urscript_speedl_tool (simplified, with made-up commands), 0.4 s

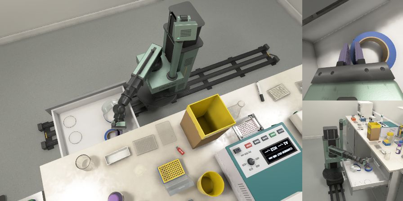R -197 1362 380, 0 47 -89, -100 1 0, 16. Base. Camera 1418, 1 90 43, 100 -2 0

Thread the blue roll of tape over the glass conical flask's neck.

speedl(in_tool([0.071, 0.014, -0.067, 0.01, 0.55, -0.01]), a=5)
rq_move(255)
set_base([0.000, 0.000, 0.000])
